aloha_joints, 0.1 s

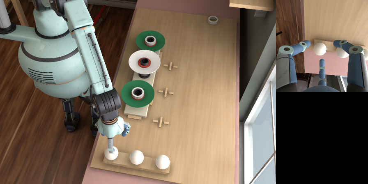R joints 139 58 77 7 51 -34, -488 -400 126, 0 0 -100, -33 -94 0, 72, tips 0 -44 146, 38 22 147, -38 22 146. Torso joints 283. Base. Camera -1001 -625 1187, 57 14 -81, 23 -97 -1
[2.429, 1.017, 1.336, 0.116, 0.889, -0.600, 0.51, 0.000, -0.044, 0.146, 0.038, 0.022, 0.147, -0.038, 0.022, 0.146, 0.283, 0.000, 0.000, 0.000]

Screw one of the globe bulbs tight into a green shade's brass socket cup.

[2.458, 1.068, 1.244, 0.109, 0.932, -0.844, 0.51, 0.000, -0.044, 0.146, 0.038, 0.022, 0.147, -0.038, 0.022, 0.146, 0.283, 0.000, 0.000, 0.000]
